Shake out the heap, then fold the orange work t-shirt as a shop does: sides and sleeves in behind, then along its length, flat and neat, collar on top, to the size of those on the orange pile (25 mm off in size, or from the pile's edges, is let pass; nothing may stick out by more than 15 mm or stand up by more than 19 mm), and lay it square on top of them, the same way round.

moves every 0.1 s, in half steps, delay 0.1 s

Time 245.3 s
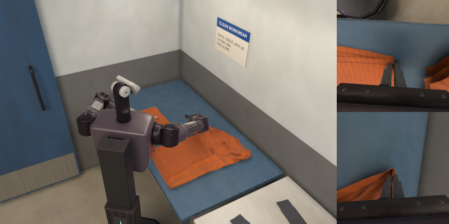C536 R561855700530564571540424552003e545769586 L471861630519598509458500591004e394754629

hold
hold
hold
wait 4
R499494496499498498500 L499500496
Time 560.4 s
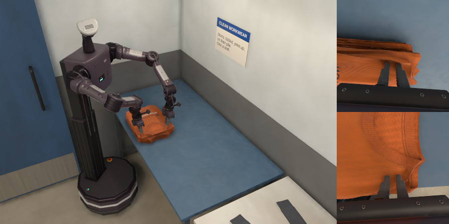C536 R448844661512599506546500411013e420736596 L495844684487599493547500411014e468736741

R499502490 L505500495
R497500490 L505500495
R497500488 L503502495
R497502488 L503500495
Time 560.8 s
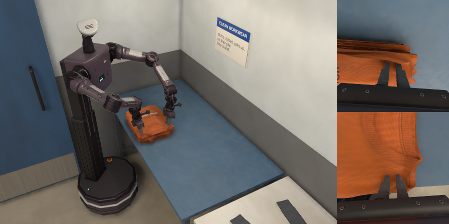C536 R448844660512599507546500411014e419736595 L496844683487599493547500411014e468737740

R497502490 L505500495
R497500490 L505500495
R497500490 L503500497
R498500492 L503500497
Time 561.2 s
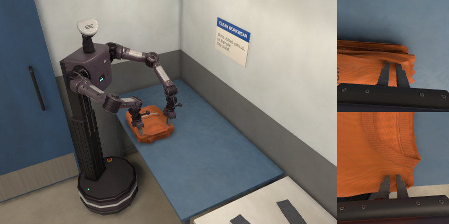C536 R448844658513599506546500411014e418736594 L497844682487599493546500411014e468737738

hold
hold
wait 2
R499502496 L499500498
R498502492 L501500496
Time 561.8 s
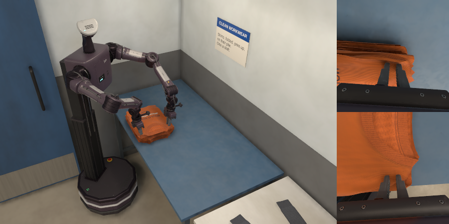C536 R448844657512599506546500411014e418736593 L497844682487599493546500411014e468737738

R497500490 L503500495
R497500490 L503500495
R497500490 L503500495
R498500492
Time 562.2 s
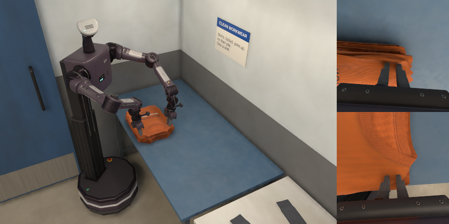C536 R448844656512599506546500411014e417736592 L498844681487599493547500411014e468737737

R498500492 L501500496
R498500492 L503500495
hold
hold
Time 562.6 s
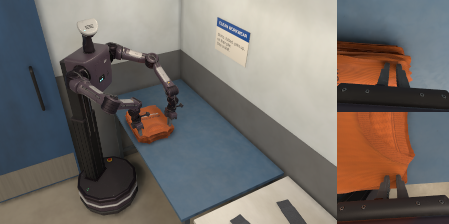C536 R448844654512599506546500411014e417735591 L499844681487599493547500412014e468737735

hold
R499498498 L499496498
R499492498 L499492498
R498486499 L499488498
R498484501 L498482501499502498500
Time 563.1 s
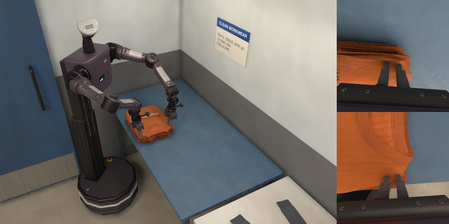C536 R448844654512599506546500411014e416735591 L499844680487599493547500411014e468737735

R498480501 L496478501
R498474501502502499500e501482496 L496476501
R498474501 L496474501e503482497
R498476501500500500500 L496474501
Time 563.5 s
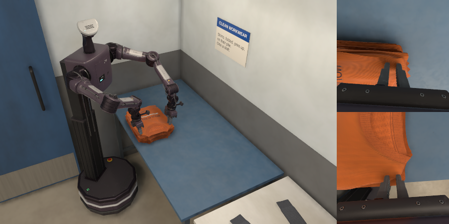C536 R448839654513599507545500411014e416732589 L499840680488599493546499411014e468734738

R498476501 L498474501
R496476501 L496476501
R498478501 L496478501502500499500
R498480501 L498480501
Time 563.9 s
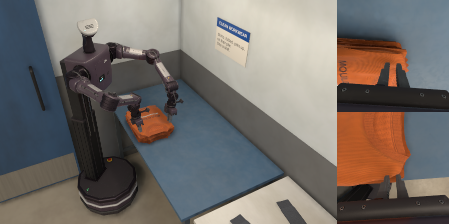C536 R448835654512599507545500411014e416729589 L499835680488599493546499411014e469730739

R498484501 L498484501
R498490501 L496490501
L496494501
R498498501
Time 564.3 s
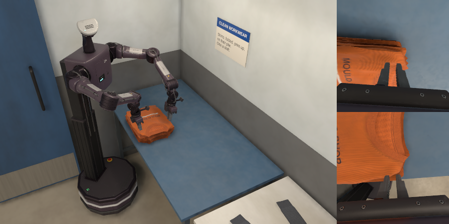C536 R448831654512599507545500411014e416727588 L499831680488599494546500411014e469729740

hold
hold
R495500497499498498500
R492502494501494498500
R489504488503492497500
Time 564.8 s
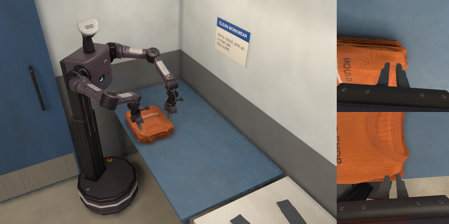C536 R447831654513599507546500411014e416727588 L499831681488599494546500411014e469729740

R488504485503490495500
R485506483502486493500
R483508482502484493503
R483508482505484495500
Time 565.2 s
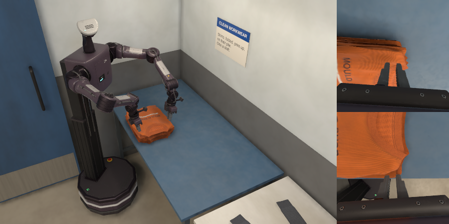C536 R445832651516598510553500415014e412727583 L499831681488599494546500411014e469729740

R483508482505484495500
R485510481504484493500
R490514484506484492503
R493520487506484492495
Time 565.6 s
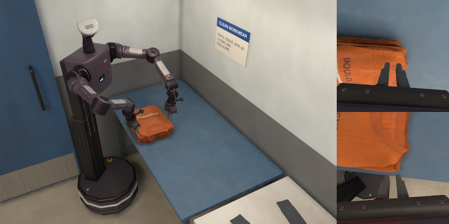C536 R442834646519597515563500423017e405727577 L499831680488599494546500411014e469729740

R495522489506484492500
R496522491507484494500
R496522493507486494500e473522484
R497522497505490495500e479528491
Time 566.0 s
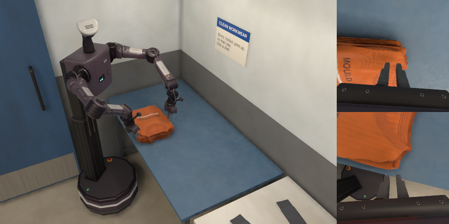C536 R441839644521595522573500431012e400729573 L499831680488599494546500411014e469729740

R499520498e493516498
R500514500
R501510502500500500500
hold
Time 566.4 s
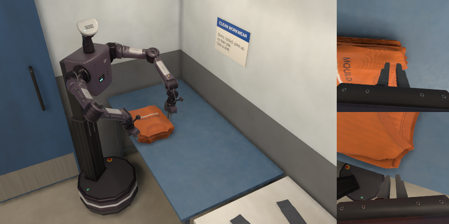C536 R441844643522594526576500435012e397733571 L499831680488599494546500411014e469729740

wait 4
R499498502
hold
hold
hold
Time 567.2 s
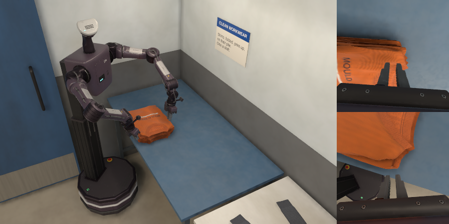C536 R442844643522594526576500435012e397734572 L499831680488599494546500411014e469729740

hold
R499500502
R501500504
R503498505
R503498505
R502498506
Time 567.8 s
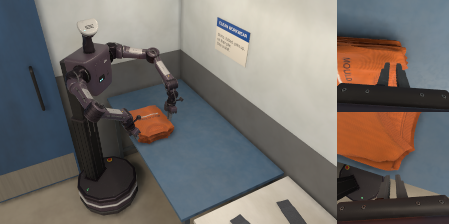C536 R442844644522594526576500435012e398734572 L499831680488599494546500411014e469729740

R502500506
R504500507
R504498507
R504498507
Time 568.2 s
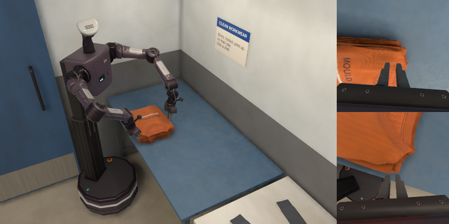C536 R443845645522594526576500435012e399734573 L499831680488599494546500411014e469729740

R504498507
R504498507
R504500507
R502500508
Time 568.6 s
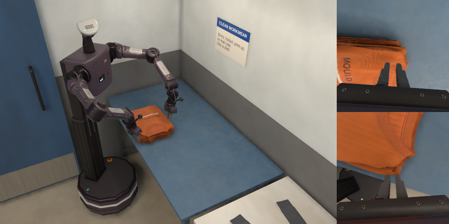C536 R444845647522594526576500435012e400735574 L499831680488599494546500411014e469729740

R502498508
R503498505
R503500505
R502500506
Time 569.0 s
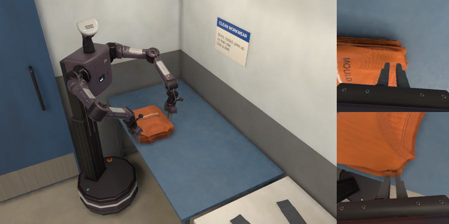C536 R446845648522594526576500435012e401735575 L499831680488599494546500411014e469729740

R501498504
R501498504
hold
hold
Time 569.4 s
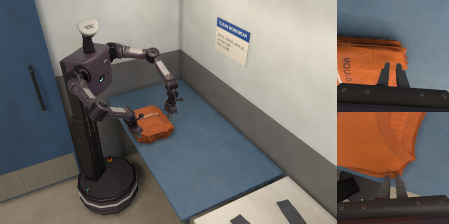C536 R446845649522594526576500435012e402735576 L499831680488599494546500411014e469729740

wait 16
R493498496 L496496501
R487494489 L497494503
R483486484501498498500 L496490507
R483478482501498498507 L494484510498500501506
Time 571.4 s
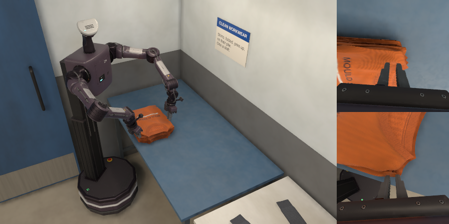C536 R445844648522594526576500435012e401735575 L499831681488599494546500411014e469728740

R484464488500500500500e485474483 L493476514
R487452497500502500515e493468489 L490470519501500502513
R487450505 L492470525501500502500
R487452514500504500518 L493470527499500502512
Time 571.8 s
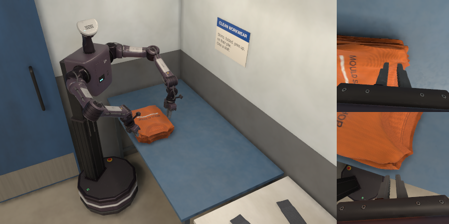C536 R442837645523594526576500435018e397730571 L498826683487599493546500411025e469726745

R486456524500508500500 L493470529497500505500
R484460533498510501511 L492470531497500505510
R483462538498512501500 L492470531497500505500
R483462538500512500510 L492472531498500507510
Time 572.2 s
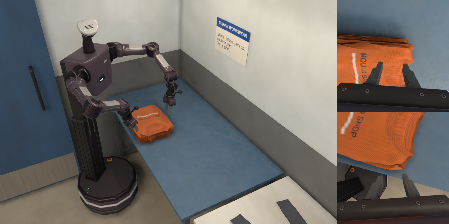C536 R439828649524594525573500432043e397726570 L497820689485599492546500411044e469723753

R483462538500510500500 L494472531498500507500
R483462538500510500510e532486521 L493470529497500505510
R482464536500512500500e535484522 L491470529497500505500e493476520
R482464536500512500511 L491472529498500507511e495472514
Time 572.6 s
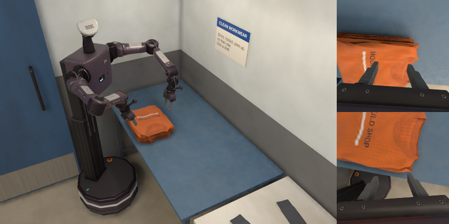C536 R435818658527594523566499425068e403724574 L496813696481598489546499411067e467720760

R482462536500512500500 L491472529498500507500e494478518
R480462536500512500510 L491470529497500505510e492482517
R481462538500512500500 L491470529497500505500e492480517
R483462538500512500510 L493470529498500507510e494476510
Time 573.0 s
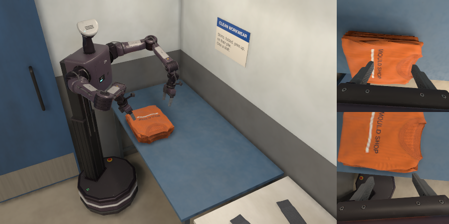C536 R432810666528594520559500419089e411721582 L494807703476596487546500411088e465714765

R480464536500510500500 L492472531498500507500e493480512
R482462534500510500508 L493470529497500505508e491480515
R483466531501510502500 L492474525499500504500e493484512
R484470527500510500504 L491476521499500504504
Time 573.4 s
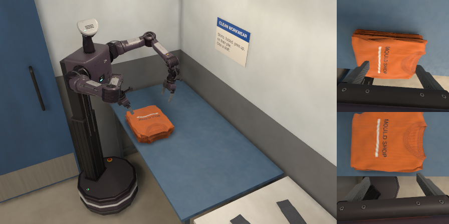C536 R428802674530594518552500414107e420717593 L493801710472595485546499411106e462709770

R487478520500508500500e517478533 L493482514499500504500
R491486513e510478524 L494488510499500502500
R495492505500502500500e503484510
hold
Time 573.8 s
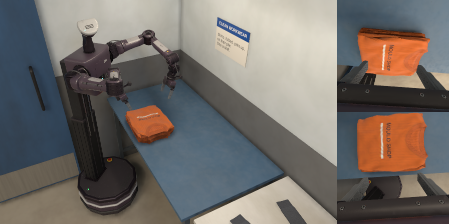C536 R426797679531594516547500412110e424712601 L492797713470594484546500411110e461707773

L498498499
hold
R496500499
hold
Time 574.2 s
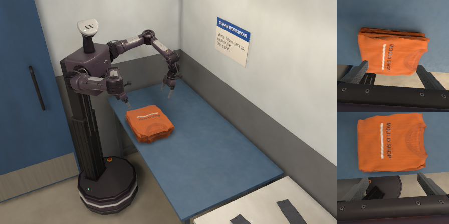C536 R426797679531594516546500411110e424711601 L492797713470594484546500411110e461708773

hold
R496500499 L496498499
hold
R496500499
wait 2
R499504504501500502497 L494504502501500498497
R502512508499500504491 L491510504503500497490
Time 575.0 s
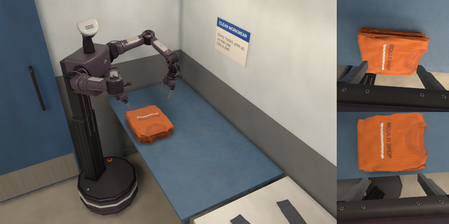C536 R426797679531594516546500411110e424711602 L492797713470594484546500411110e461708773

R504520514497500505500 L487518505503500495500
R507524519496500507482 L484526508504500491484
R510530524494500510500 L478530512505500488500
R509534527494500510490 L476534512505500488491
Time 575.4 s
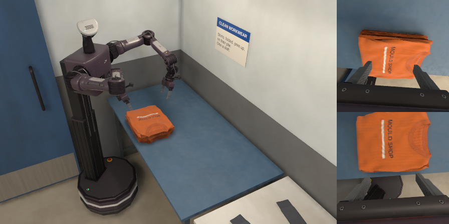C536 R427801682526595514546500411094e426714605 L490801715474595486546500411090e460709776

R509536527495500512500 L476536512506500490500
R511536526495500512491 L478536512507500488490
R513536526495500512500 L478536510507500488500
R511536526494502510492 L476536510505500488491e497504505
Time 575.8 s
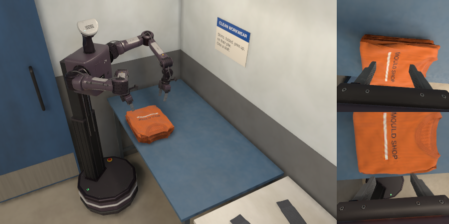C536 R430810689518598509546500411075e429719614 L486809718482598491546500411071e458712780

R511536526494502510500 L476534512505500488500e497504505
R509536527496500509490 L479534514505500488489
R508538523498500507500 L482540511504500493500
R508542516499500504489 L487542505503500497490
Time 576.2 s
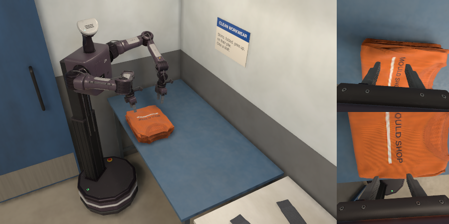C536 R433818695510599505546500411057e431724623 L481818721491599495546500411051e456714782

R508544514 L488544503
R507544513500500500492 L490544503500500500492
R505540513 L491540504
R505534511501500498497 L490532503499500498496e499526498
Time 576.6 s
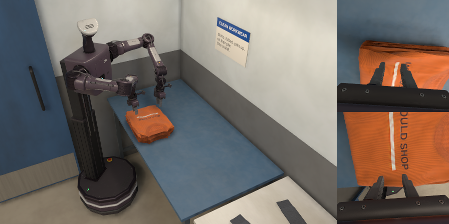C536 R436828699507600504546500411038e431730628 L479828722491600497546501411033e457718780

R502524508e495528505 L492524502e499526502
R499516504e494532502 L494516502
R500508500 L496506499
L498500499
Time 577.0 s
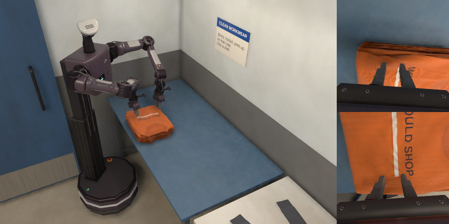C536 R437834701508600504546500411035e430736630 L478834723492600496546500411029e457723781

hold
hold
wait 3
R499498498
hold
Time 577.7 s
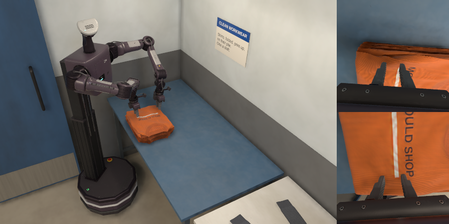C536 R437835701508600505546500411035e430736630 L478835723492600496546500411029e457723781

hold
hold
R498500499 L498502499
R498504499 L498506499
R496510499 L498508499
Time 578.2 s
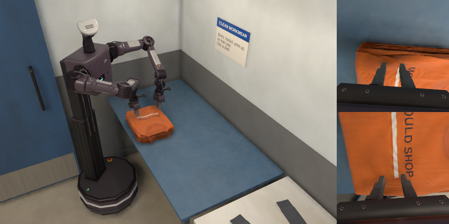C536 R437835701508600505546500411035e430736630 L478835723492600496546500411029e457723781

R496510499 L498510499
R498510499 L498510499
R498510499 L498508499
R498510499 L498508499
